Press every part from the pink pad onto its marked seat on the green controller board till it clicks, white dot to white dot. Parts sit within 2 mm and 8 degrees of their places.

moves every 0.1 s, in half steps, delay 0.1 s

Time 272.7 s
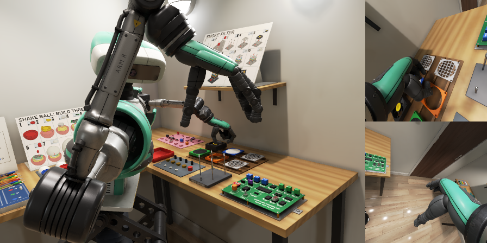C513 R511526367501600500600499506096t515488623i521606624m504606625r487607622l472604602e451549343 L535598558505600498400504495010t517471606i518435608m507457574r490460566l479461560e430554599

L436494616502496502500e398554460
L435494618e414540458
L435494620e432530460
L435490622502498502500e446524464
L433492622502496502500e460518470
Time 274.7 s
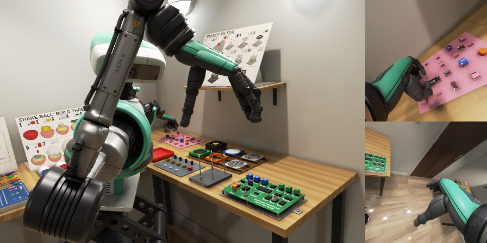C513 R511526367501600500600499506096t515488623i521606624m504606625r487607622l472604602e451549343 L470614672503600501417503444010t517471606i518435608m507457574r490460566l479461560e408569587

L502516500502498500500
hold
hold
hold
hold
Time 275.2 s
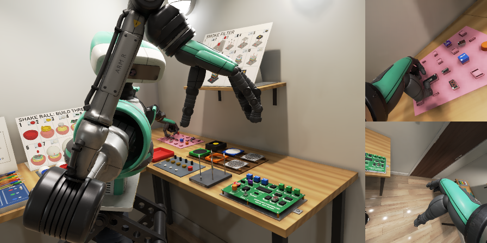C513 R511526367501600500600499506096t515488623i521606624m504606625r487607622l472604602e451549343 L470617673503600502418504443010t517471606i518435608m507457574r490460566l479461560e408569587

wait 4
L500506498
L498514498
L498514498
L500512500
L500508500
L500504500
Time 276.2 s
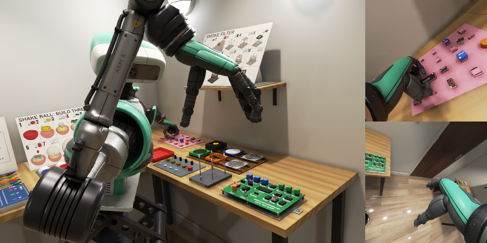C513 R511526367501600500600499506096t515488623i521606624m504606625r487607622l472604602e451549343 L470620672503600502418504443010t517471606i518435608m507457574r490460566l479461560e408570586

hold
hold
Lt500497500i500503500
L500500500t500495500i500505500
hold
Li500505500
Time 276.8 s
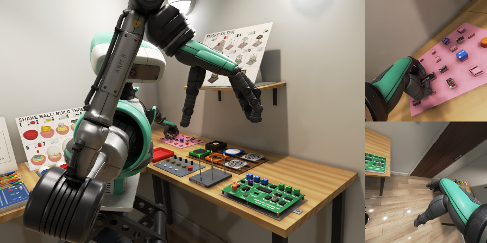C513 R511526367501600500600499506096t515488623i521606624m504606625r487607622l472604602e451549343 L470620672503600502418504443005t517468606i518438608m507457574r490460566l479461560e408570586

Li500505500
Lt500503500i501505500
Lt500500499i500502499l500500499
Lt501496498i501502498m500500497r500500497l500500498
Lt501496498l501500497
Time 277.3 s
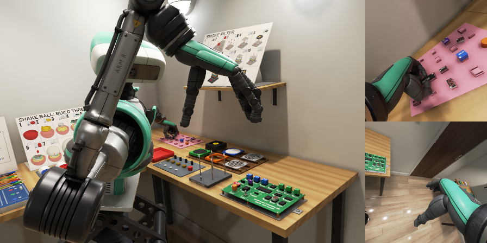C513 R511526367501600500600499506096t515488623i521606624m504606625r487607622l472604602e451549343 L470620672503600502418504443004t517468606i518442608m507457573r490460565l479461559e408570586

Lt501496498i501504498m500500497r500500497
Lt500497499m500500497r500500497l501499497
Lm500500497r500500497
Lm500500497r500500497l500500498
Lm500500497r500499498l500500498
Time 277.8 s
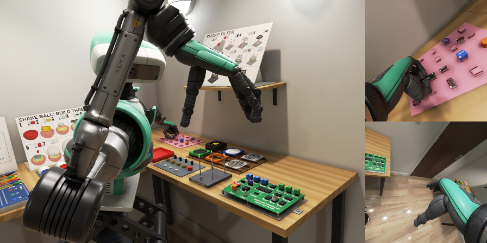C513 R511526367501600500600499506096t515488623i521606624m504606625r487607622l472604602e451549343 L470620672503600502418504443003t518467607i519442608m507457568r491460560l479460555e408570586

hold
hold
Lt500497498m500499499r499499499l500499499
hold
hold
Lr500499499l500499499
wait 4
L500500500
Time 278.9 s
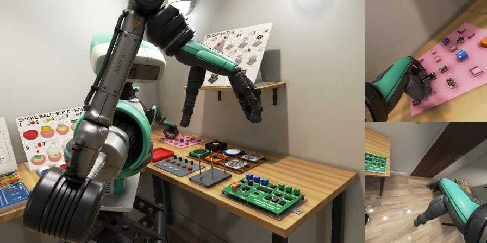C513 R511526367501600500600499506096t515488623i521606624m504606625r487607622l472604602e451549343 L470620672503600502418504443003t518467606i519441608m507456565r490458557l478459552e408570586

L500496500
L500492500
L500480500
L500464500
L500442498498502500500
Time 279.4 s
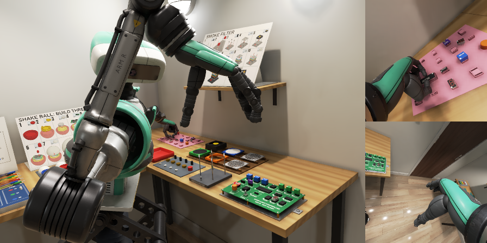C513 R511526367501600500600499506096t515488623i521606624m504606625r487607622l472604602e451549343 L470616672503600502418504443003t518467607i519441608m507456565r490458557l478459552e407569586

L502422490498504502500e496482504
L506410464500510502500e484488494
L506406438500518502500
L504404422500522502500
L506406416498524502500
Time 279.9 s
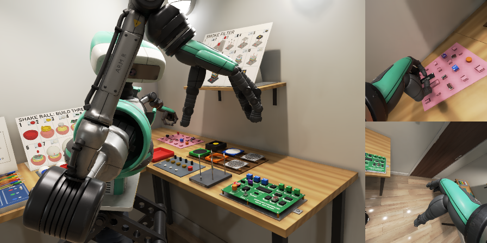C513 R511526367501600500600499506096t515488623i521606624m504606625r487607622l472604602e451549343 L471592660502600502411503454003t518467607i519442608m507456565r490458557l478459552e402565584

L506406416498526502500
L506408414498528500500e492494496
L504416408496528500500
L504426402498528502500
L504452392498532502500
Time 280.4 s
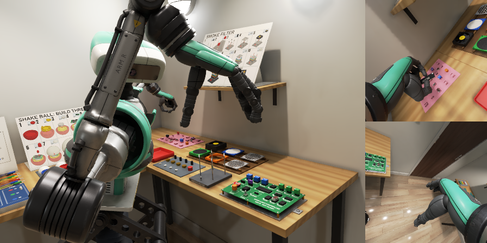C513 R511526367501600500600499506096t515488623i521606624m504606625r487607622l472604602e451549343 L472570639502600502403502474003t518467607i519442608m507456565r490458557l478459552e398563582

L507480380496536502500e484516480
L515496376496538500500e490528480
L527500378498538500500e498524488
L543502382496538502500
L558502386496540502500
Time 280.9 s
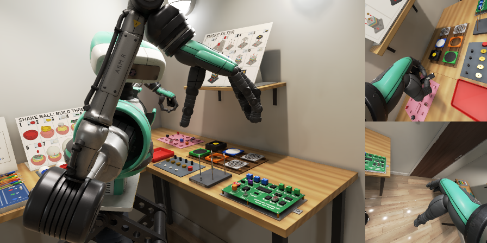C513 R511526367501600500600499506096t515488623i521606624m504606625r487607622l472604602e451549343 L478566604500600501401500511003t518467607i519442608m507456565r490458557l478459552e395567578

L568500392496542500500
L574500394496540500500e540484540
L576500394498540500500e550482546
L574502394498542500500e564476550
L572500394496544500500
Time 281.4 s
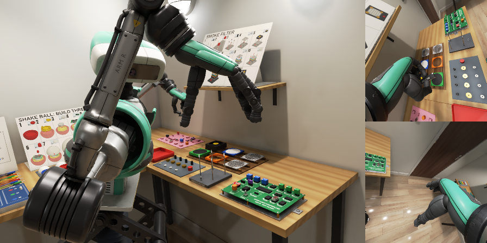C513 R511526367501600500600499506096t515488623i521606624m504606625r487607622l472604602e451549343 L497566574499600501412499547003t518467607i519442608m507456565r490458557l478459552e407561589

L570500392496544500500
L568500390498546498500
L562500388498546498500
L560500386496546498500
L558500384496548500500
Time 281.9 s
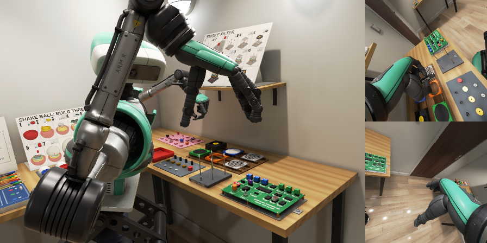C513 R511526367501600500600499506096t515488623i521606624m504606625r487607622l472604602e451549343 L514566545499600500439499579003t518467607i519442608m507456565r490458557l478459552e433548600

L558500384496550500500
L558500384496552498500e634444489
Re494498498 L558500386496554498500e636442473
L556500390496556498500e636446455
L556502396496556498500
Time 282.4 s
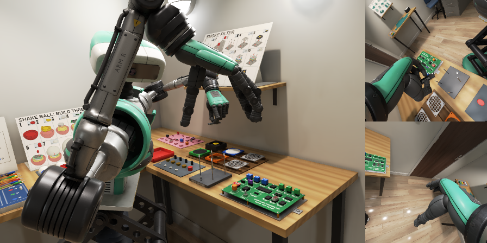C513 R511526367501600500600499506096t515488623i521606624m504606625r487607622l472604602e451549343 L529566514498600500485500599003t518467607i519442608m507456565r490458557l478459552e470533594

L558506400496554498500
L556526404496554500500
L554548410496554500500
L554570418496554498500e596524406
L554584426498552498500i500504499e584534400
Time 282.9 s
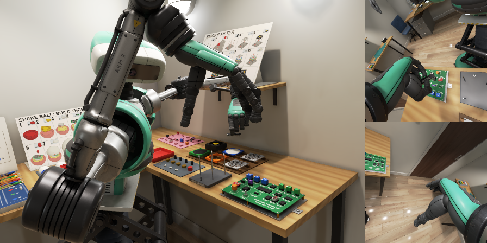C513 R511526367501600500600499506096t515488623i521606624m504606625r487607622l472604602e451549343 L543576489497600498536502593003t518467607i519442608m507456565r490458557l478459552e500533571

L556590430498552498500e576544388
L558592432496552498500e565550376
L558590440498548496500t500496498i501506497e551546368
L554586448498542496500e535546364
L534582468498528498500e516544400
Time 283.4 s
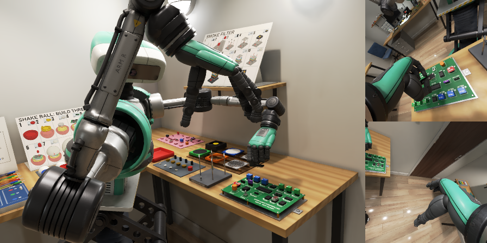C513 R512526367501600500600499506096t515488623i521606624m504606625r487607622l472604602e451549343 L558600471497600497574504567002t518467606i518442609m507456565r490458557l478459552e516546537

L514576488500512498500e504538448
L506558500e500526480
L502536502500500498500
L500516500
hold
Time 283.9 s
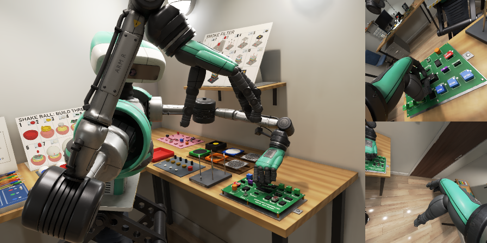C513 R511526367501600500600499506096t515488623i521606624m504606625r487607622l472604602e451549343 L560613470497600497577504563003t518467606i518442609m507456565r490458557l478459552e516552529

L500500500
hold
hold
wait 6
L500502500500500502500
L502506502502498504500
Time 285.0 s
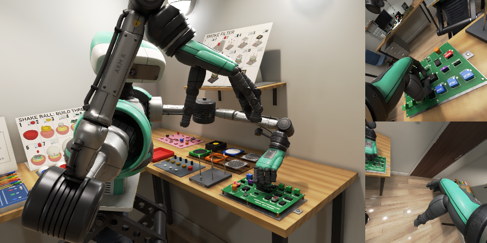C513 R511526367501600500600499506096t515488623i521606624m504606625r487607622l472604602e451549343 L560614470497600498577504563003t518467606i518442609m507456565r490458557l478459552e516553529

L502508502
L500508502
L500506500
L500504500
hold
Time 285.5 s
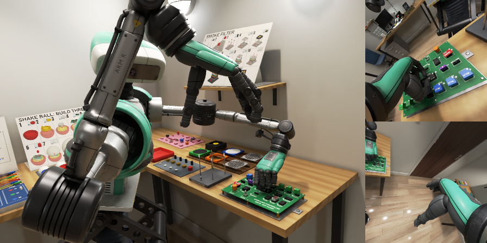C513 R511526367501600500600499506096t515488623i521606624m504606625r487607622l472604602e451549343 L560616470496600498577504564003t518467606i518442609m507456565r490458557l478459552e516554527

L500502500
hold
hold
L500502500
L500504500
L498508500
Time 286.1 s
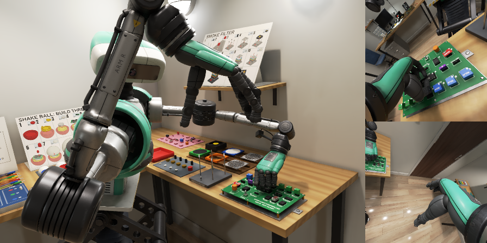C513 R511526367501600500600499506096t515488623i521606624m504606625r487607622l472604602e451549343 L560616470496600498577504564003t518467606i518442608m507456565r490458557l478459552e516554527

L498512500
L498516500
L498518502
L498522502
L498524502
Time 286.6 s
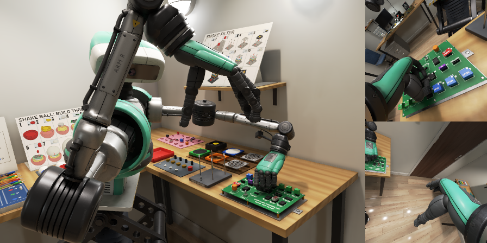C513 R511526367501600500600499506096t515488623i521606624m504606625r487607622l472604602e451549343 L560616470496600498577504564003t518467606i518442607m507456565r490458557l478459552e516555527

hold
hold
L498510500t500498500i500503500
L500500498t500501500i500501500
L500498498i500499500
Lt500502500i500498500
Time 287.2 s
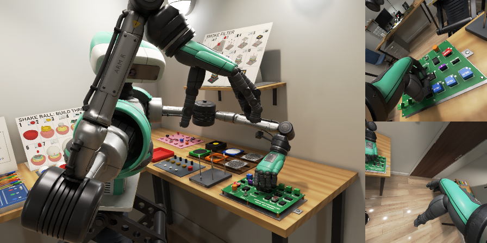C513 R512526367500600500600500506096t515488623i521606624m504606625r487607622l472604602e451549343 L560617470495600498577504564003t518467605i518442607m507456565r490458557l478459552e516555527

Lt500503500i500497500
Li499496500m500501504r500501504l500500502
Lt500501501m500500506l500500503
Lm500500506l500501504
L500494500m500500505r500500502l501502505
